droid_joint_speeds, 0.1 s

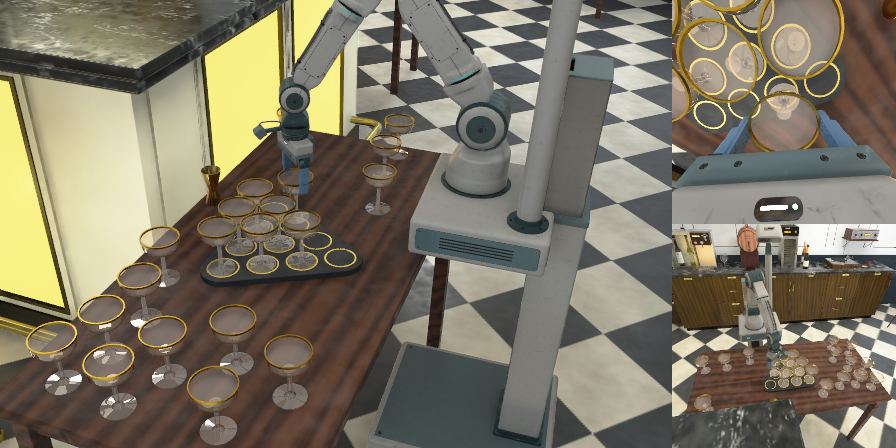R joints -2 30 12 119 -11 32 -22, 486 91 143, 1 0 -100, 70 -71 0, 87. Torso joints 595. Base. Camera -89 1542 1015, 26 -80 -54, -95 -31 1

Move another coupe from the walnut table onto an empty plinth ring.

[-0.04, 0.06, -0.02, -0.01, -0.02, -0.05, 0.04, 0.25, -0.001, 0.000, 0.000, 0.00]
